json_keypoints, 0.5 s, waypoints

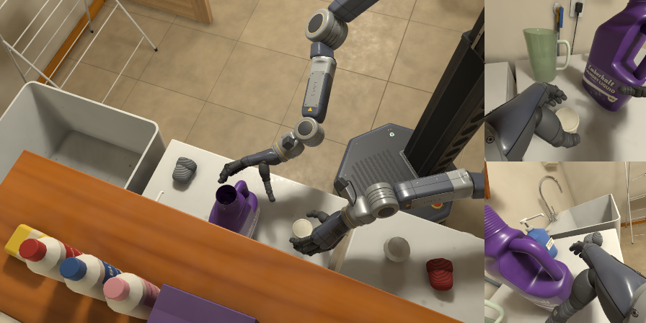R 681 82 112, 62 61 -48, 70 -71 1, 96, tips 15 -30 113, 21 121 114, 4 122 116, -13 121 113, -28 114 95. L 573 221 51, 43 -52 -74, -80 -59 -5, 74, tips 15 -3 124, 21 -91 125, 4 -92 125, -12 -92 122, -28 -95 107. Camera 733 517 1214, -6 -43 -90, -92 37 -11
{"right": {"points": [606.0, 7.9, 170.2, 639.9, 122.8, 111.8, 721.6, 40.5, 112.5], "thumb": [15.2, -30.0, 112.6], "index": [21.1, 121.2, 114.1], "middle": [3.8, 121.6, 115.5], "ring": [-12.6, 121.3, 112.5], "little": [-28.4, 113.8, 95.3]}, "left": {"points": [522.1, 282.9, 139.8, 535.9, 193.2, 48.3, 611.0, 248.7, 53.0], "thumb": [15.2, -2.9, 124.3], "index": [20.9, -91.0, 125.4], "middle": [4.2, -91.7, 125.5], "ring": [-12.3, -91.8, 121.5], "little": [-28.0, -94.9, 107.1]}}

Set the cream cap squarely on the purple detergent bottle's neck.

{"right": {"points": [633.2, 36.3, 148.6, 666.3, 151.1, 89.5, 748.4, 69.1, 90.0], "thumb": [15.2, -21.8, 117.7], "index": [21.0, 110.8, 121.3], "middle": [3.9, 112.0, 122.0], "ring": [-12.6, 111.6, 119.0], "little": [-28.3, 105.0, 102.0]}, "left": {"points": [522.5, 282.2, 121.7, 543.0, 198.1, 30.2, 604.5, 243.2, 34.4], "thumb": [14.8, -10.6, 124.3], "index": [20.8, -81.4, 125.4], "middle": [4.2, -82.1, 125.5], "ring": [-12.3, -82.1, 121.5], "little": [-27.8, -83.1, 109.6]}}
